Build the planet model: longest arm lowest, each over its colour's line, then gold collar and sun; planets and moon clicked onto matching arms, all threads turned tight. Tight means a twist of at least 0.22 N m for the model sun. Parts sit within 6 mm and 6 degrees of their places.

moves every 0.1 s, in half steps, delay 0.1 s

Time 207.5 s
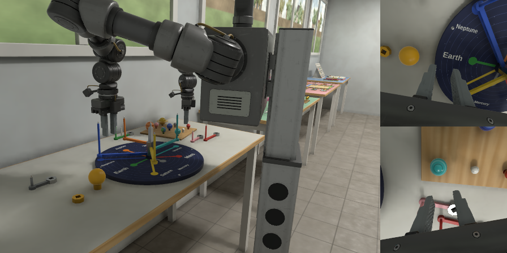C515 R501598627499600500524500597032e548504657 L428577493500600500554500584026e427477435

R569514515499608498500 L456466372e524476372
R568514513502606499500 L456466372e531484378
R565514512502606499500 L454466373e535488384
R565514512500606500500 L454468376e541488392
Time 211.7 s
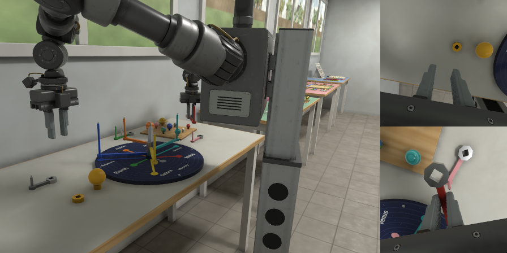C515 R499585608500600500595500531011e532495653 L411564443500600500554500584026e441473394

R428428409500430500500e382422441
R432428401498426501500e390428431
R439438396497426500500e398434423
R440454385499422498500
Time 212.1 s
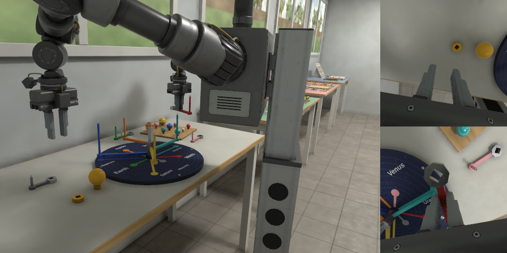C515 R487573591500600500573500568011e514483644 L411564443500600500554500584026e441473394

R445476377500420500500
R452490370498420501500
R459496370498422501500
R469498377498428501500e417488390
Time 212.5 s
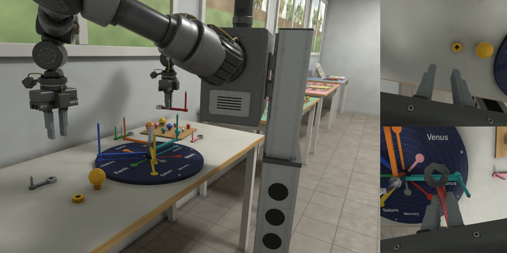C515 R477568567500600500527500596011e492476624 L411564443500600500554500584026e441473394

R481500391498438501500e434490397
R487506413498452501500
R492516434498464501500
R495520459500478500500
